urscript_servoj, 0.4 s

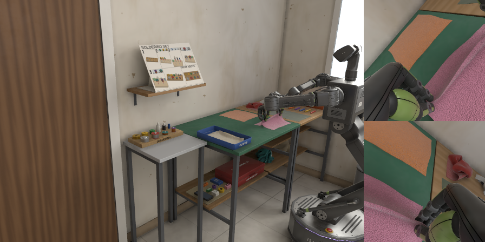R joints 91 28 -104 105 -132 78 -84, 520 -81 54, 1 -1 -100, 99 -16 1, 0, tips 15 34 124, 21 47 125, 4 48 125, -12 47 121, -28 49 109. L joints 80 43 -91 109 47 -64 61, 518 117 55, 2 1 -100, -97 26 -2, 0, tips 15 -36 126, 21 -50 125, 4 -49 127, -13 -47 122, -28 -49 109. Torso joints 363. Base. Camera -625 1938 711, 71 -63 -31, -66 -75 0
servoj([1.5799, 0.4863, -1.8190, 1.8376, -2.3067, 1.3613, -1.4670]) # right
rq_move(255) # right
set_thumb([0.015, 0.034, 0.124]) # right
set_index([0.021, 0.047, 0.125]) # right
set_middle([0.004, 0.048, 0.125]) # right
set_ring([-0.012, 0.047, 0.121]) # right
set_little([-0.028, 0.049, 0.109]) # right
servoj([1.3877, 0.7430, -1.5817, 1.9107, 0.8137, -1.1213, 1.0692]) # left
rq_move(255) # left
set_thumb([0.015, -0.036, 0.126]) # left
set_index([0.021, -0.050, 0.125]) # left
set_middle([0.004, -0.049, 0.127]) # left
set_ring([-0.013, -0.047, 0.122]) # left
set_little([-0.028, -0.049, 0.109]) # left
set_torso([0.363])
set_base([0.000, 0.000, 0.0000])

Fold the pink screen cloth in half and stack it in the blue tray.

servoj([1.6126, 0.4772, -1.7934, 1.8110, -2.2492, 1.3704, -1.5105]) # right
set_thumb([0.017, 0.050, 0.119]) # right
set_index([0.020, 0.038, 0.120]) # right
set_middle([0.004, 0.044, 0.123]) # right
servoj([1.4193, 0.7418, -1.5599, 1.8921, 0.8645, -1.1393, 1.0385]) # left
set_thumb([0.017, -0.059, 0.117]) # left
set_index([0.020, -0.041, 0.122]) # left
set_middle([0.005, -0.042, 0.123]) # left
set_little([-0.027, -0.050, 0.109]) # left
